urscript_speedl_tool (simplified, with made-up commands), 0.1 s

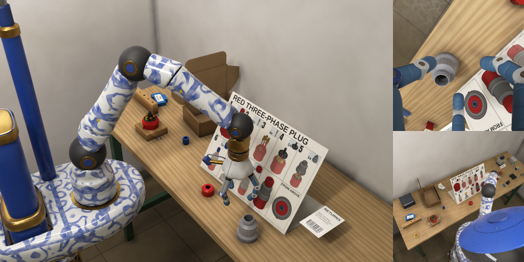R 103 987 1016, 0 100 0, 69 1 73, 66, tips 0 -41 146, 35 20 146, -36 21 146. Base. Camera 1980, -1 59 80, 100 2 0

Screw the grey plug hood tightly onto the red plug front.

speedl(in_tool([-0.154, -0.034, 0.001, -0.01, -0.02, 0.22]), a=5)
rq_move(137)
set_thumb([0.000, 0.000, 0.000])
set_index([0.000, 0.000, 0.000])
set_middle([0.000, 0.000, 0.000])
set_base([0.000, 0.000, 0.00])
